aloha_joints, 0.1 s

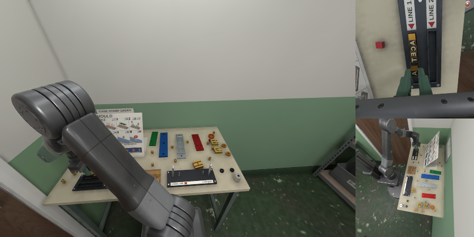R joints -64 44 83 0 53 -26, 351 441 65, 0 0 -100, -100 0 0, 12. Torso joints 418. Base. Camera -81 -4 678, 83 -6 -56, -7 -100 0
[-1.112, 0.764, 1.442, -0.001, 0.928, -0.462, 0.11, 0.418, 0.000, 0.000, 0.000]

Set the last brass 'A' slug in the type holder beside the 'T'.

[-1.110, 0.772, 1.448, -0.001, 0.915, -0.463, 0.00, 0.418, 0.000, 0.000, 0.000]
